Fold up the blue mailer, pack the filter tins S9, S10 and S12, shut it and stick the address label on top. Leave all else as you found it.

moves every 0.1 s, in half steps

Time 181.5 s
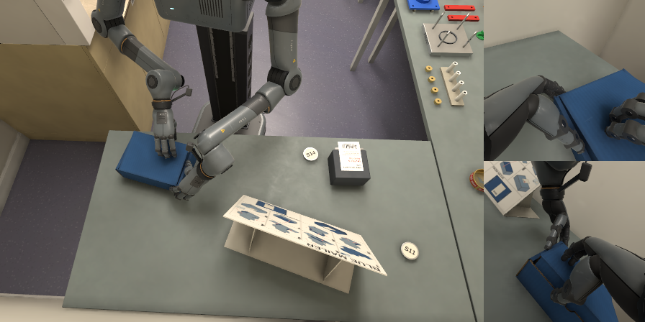C565 R437728372500598478501478402063t516510624i527588625m506590625r484586621e379687475 L446736344457575550546471584090t519507624i528401625m506401624r483406621e533691412

R504526517t500495500i500503500m500502500r500503500 L502504501501502498500t498488502i500506501m500504500
R502526511t500494500i500505500m500503500r500505500 L510492488505512496500t498487502
R500524504i500502500r500503500 L518480471507520493500
R499516502i500499500m500499500 L521470459510524492500t499498500i500502500m500501500r500501500
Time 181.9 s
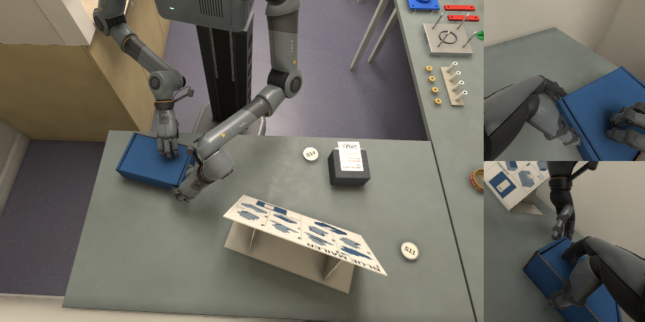C565 R438733374500598479501479402073t516503624i528593625m506594624r484590621e380687478 L448735343462574555550467580077t517498625i528405626m506404624r483407621e533688405

L520466461510524492500t500510498i501494499m500496500r499493500
L513478475506516494500
Rm500497501
Rm500497501 Lr500499500
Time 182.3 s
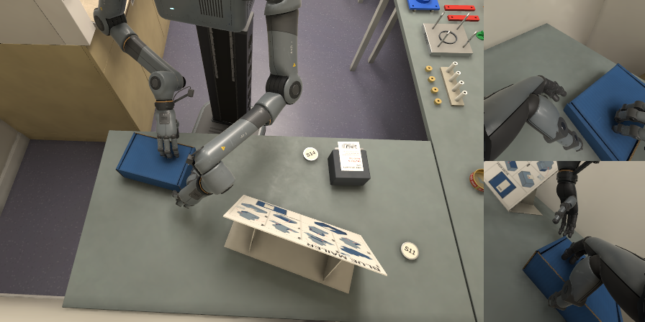C565 R438733374500597478501478403074t516502624i528591625m506594624r483591621e380687479 L452729337474573564559460570088t517505624i528401625m506401624r483400621e531683396

R500500500500500500500m500496501
hold
Rm500495501
hold
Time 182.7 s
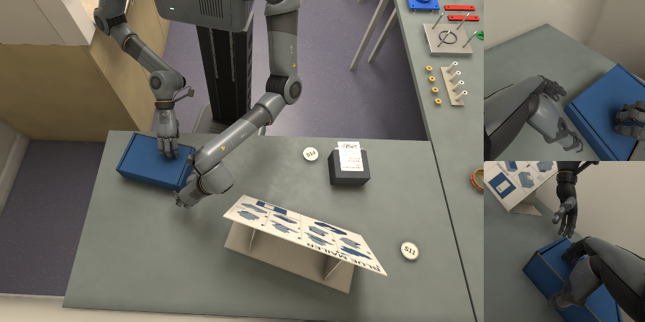C565 R438733374500597477501477403073t516502624i528591625m506592625r483591621e380687479 L452729337474573563559460570089t517506624i528400625m506400624r483400621e531683396

hold
R498506499504500500500
R498510499507500500500m500496500 L499500497
L499500497501500503500
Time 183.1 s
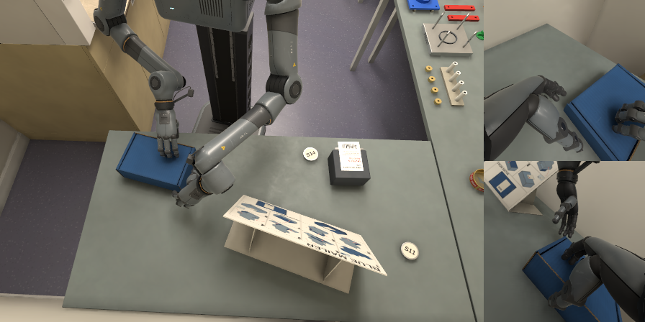C565 R438733374500598478501478402073t516502624i528591625m506591624r483591621e380687478 L452729336473573563559461570089t517506624i528400625m506400624r483400621e531683396

hold
L500502500500500500500
hold
R499506502t500502500i500498500m500495501r500498500 L506500502t500497500i500503500m500503500r500503500
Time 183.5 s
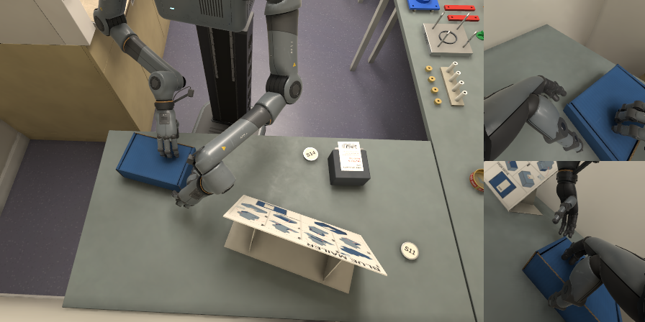C565 R438733374500598478501478402073t516502624i528591625m506591624r483591621e380687478 L452729337473572563560461570089t517506624i528401625m506400624r483400621e531683396

R499478502t500508500i499492500m500491500r501492500 L541500517498498499500t500492500i499509500m500509500r501509500
R498446496t500511500i499489500m500488500r501489500 L578500533t500489500i499512500m500512500r501512500
R500420481501492498500t500511500i499489500m500488500r501488500 L595498541496498500500t499489500i499511500m500512500r501512500
R503416466501480498500t500510500i499488500m500488500r501488500e464480444 L596496542493498500500t500490500i499512500m500512500r501512500
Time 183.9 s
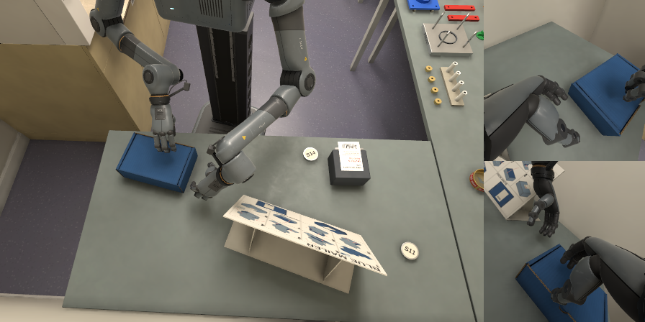C565 R438720372502598480506480402049t516513624i526579625m506578625r485579621e378686475 L468729343472575560558463573063t517493624i527414625m506414624r484414621e543686405

R498430447503466499500t500509500i499490500m500493500r501493500e448466425 L595496541491496499500t500489500i499512500m500512500r501512500
R489452436503454499500t500509500i499494500m500495500r500494500e437448420 L593496540491496499500t500490500i499512500m500512500r501512500
R472476447504448498500t501500500m500499500 L593496540489494498500t500491500i499507500m500510500r501510500
R454492464504446498500t501504499i500495499m500496499 L595496541488494497500t500491500i499505500m500505500r500505500
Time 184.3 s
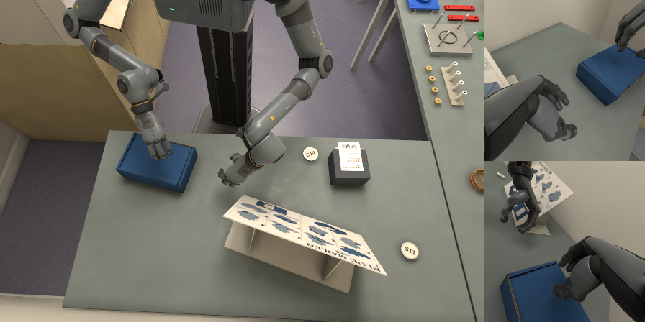C565 R434712360508598485539483410035t517520624i526571625m506572625r485571621e364675460 L489728352471580552554469578038t517482624i526427625m506428625r485428621e559685422

R435502480502446497500t500502500i500499500m500498500r500499500 L595494541485492498500t500500499m500501500r500503500
R419506489502448497500t500505499i500497499 L595492541485492498500t500496499i500506499m500502500
R415508496502456497500t500501500i500501500 L591492539483492497500t500497500i500502500m500501500
R414508498501464498500i500501500e465406485 L588492537481490497500t500495500i500502500e527474595
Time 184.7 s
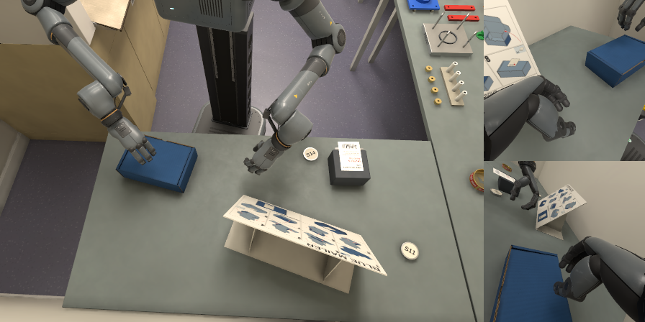C565 R418713359514599490569483429029t517524623i525568624m506570625r485571621e349650453 L510726360470587539548479585031t517477623i526431625m506430625r485430621e571680442

R415510503503468499500e482444495 L591492536479488496500t500499500i500499500
R417512511504468498500e492478505 L592492537476488497500i500499500
R419514515502466497500e498496503 L594490538474488496500
R420516518502468497500 L593490540473486497500
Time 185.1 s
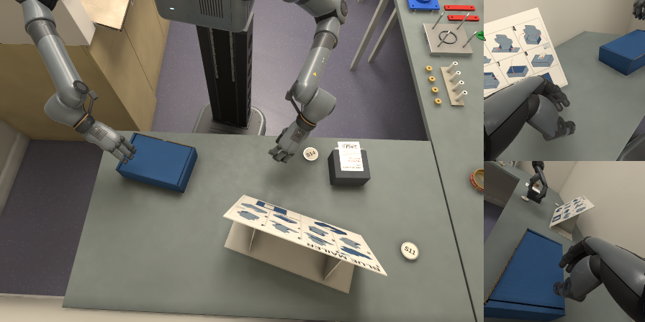C565 R400716361517598495584483448030t517524623i526569624m506570625r485571621e347643453 L531724368469593518539495592030t517477623i526430625m506430625r485430621e573672465

R419518520503470499500 L594490538472484496500
R423520520503470499500 L595490537470484495500
R448514515501480498500 L597490538467482496500
R480506506 L597490538465482495500e454466577
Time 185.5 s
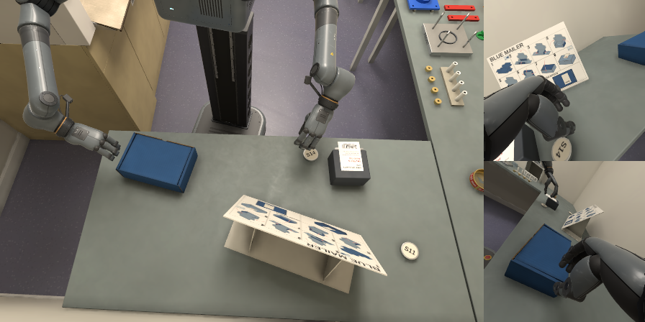C565 R386719364519598498591482463030t517524623i526569624m506570625r485571621e347646453 L552722375472596491527517595031t517477623i526430625m506430625r485430621e568662486

L598490536464480494500e429494564
L597492533464480494500e412520549
L595492534462480493500e419524531
L593490533459480493500e429526514
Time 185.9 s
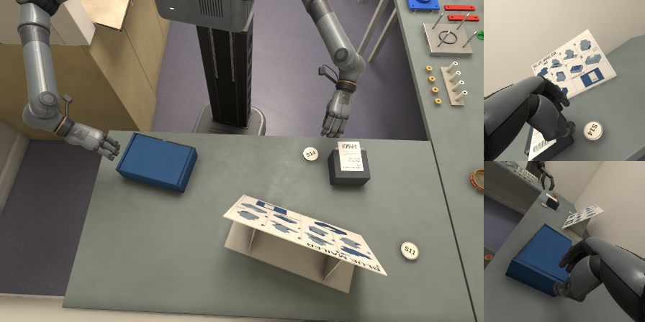C565 R386719364518598499591482463030t517524623i526569624m506570625r485571621e347646453 L574719382481590460514543589031t517477623i526430625m506430625r485430621e551664497

L586490528461480494500e434536499
L577492525463482495500e441544484
L567492521461482494500e447544476
L560492517458480492500e459538474
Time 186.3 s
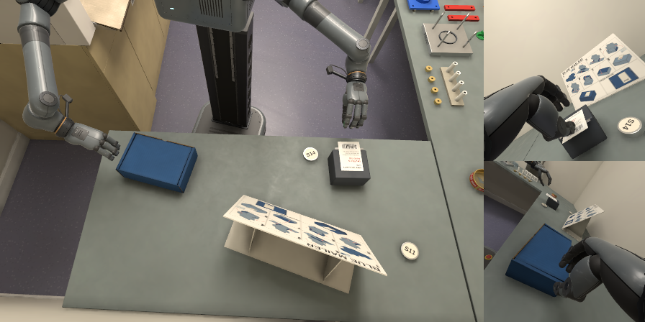C565 R386719364518598499591483463030t517524623i526569624m506570625r485571621e347645453 L591716387492574433504568573031t517477623i526430625m506430625r485430621e538673495

L540494511471484493500e479522484
Le494506494
hold
L500500500500500500500
L500500500
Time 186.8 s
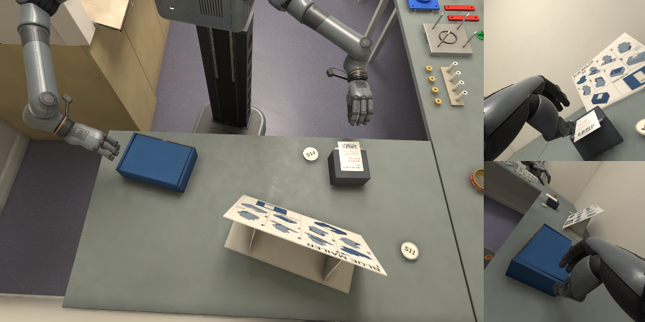C565 R386719364518598499591483463030t517524623i526569624m506570625r485571621e347645453 L594715388498567426502574567031t517477623i526430625m506430625r485430621e535675493

L500502500497500501500
L500526500485500502500e500518481
L500556500468502501500e505536458
L502570494461502501500e508550432
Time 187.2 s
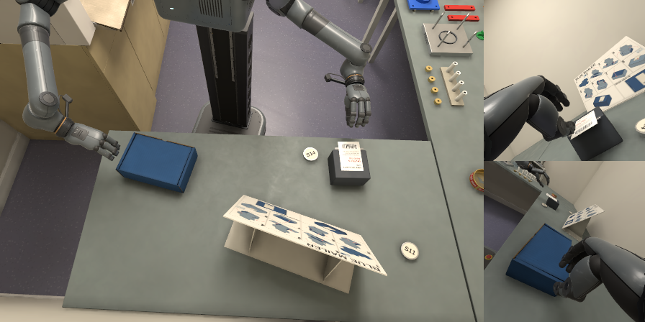C565 R386719365518598499591483463030t517524623i526569624m506570625r485571621e347646453 L594721388497558418502582558031t517477623i526430625m506430625r485430621e535680488

L503572488461500501500e513552416
L499560478468500501500e517542421
L498542470478500501500e520530435
L497524467488500500500
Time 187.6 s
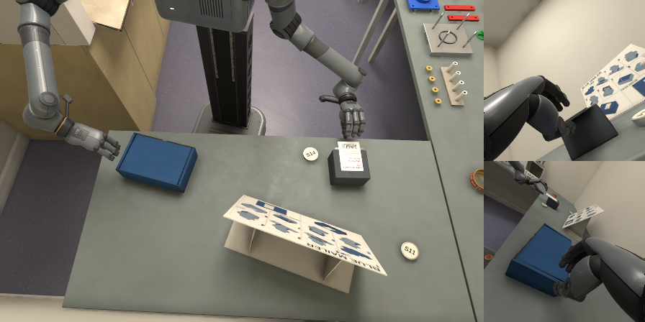C565 R386719364518598499591483463030t517524623i526569624m506570625r485571621e347646453 L594733383496536407501593536031t517477623i526430625m506430625r485430621e539689471

L499510468
L498504470
L499502471t500499500i500502500m500502500r500502500
L500500481t500496500i500505500m500505500r500505500
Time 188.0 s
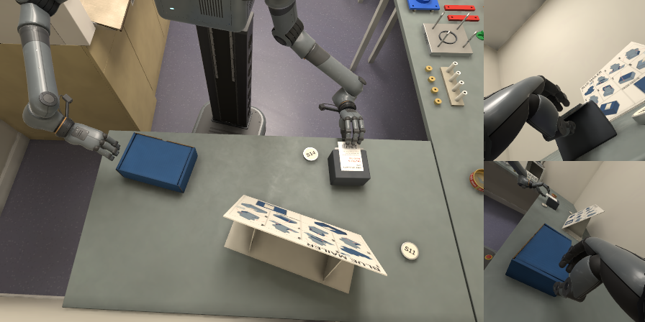C565 R386719364518598499591483463030t517524623i526569624m506570625r485571621e347645453 L594734376496534406502594534030t517477623i526430625m506430625r485430621e540691466

L500500493
Lt500496500i500505500m500505500r500505500
Lt500497500i500505500m500505500r500505500
Lt500497500i500505500m500505500r500505500
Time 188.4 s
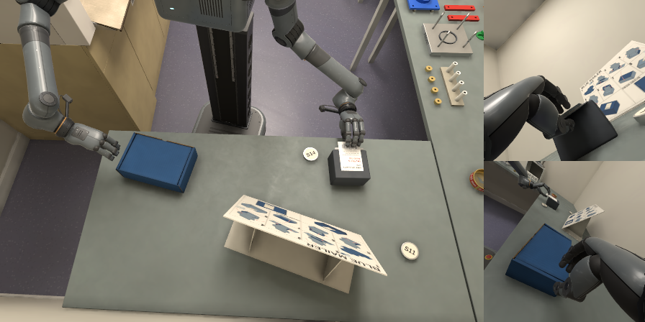C565 R386719364518598499591483463030t517524623i526569624m506570625r485571621e347645453 L594734375496534406502594534019t517472623i525437625m506436625r486436621e540691466

Lt500497500i500505500m500505500r500505500
Lt500496500i500505500m500505500r500505500
Lt500496500i500505500m500505500r500505500
Lt500496500i499506500m500505500r500505500
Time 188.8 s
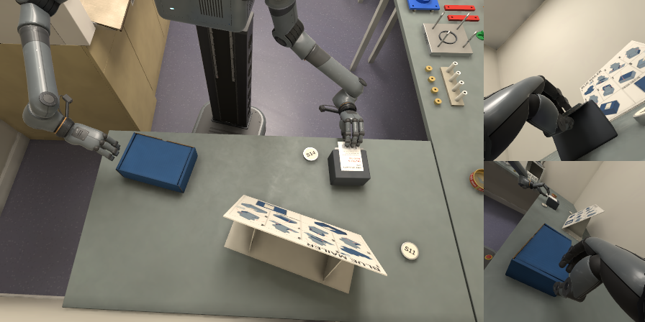C565 R386719364518598499591483463030t517524623i526569624m506570625r485571621e347646453 L594734375496534406502594534009t517468623i524442625m506442625r487443621e540691466

Lt500496500i500503500m500501500r500505500
L500500500t500496500i500500499r500504500
Lt500496500r500501500
L500502500499500502500t500496500
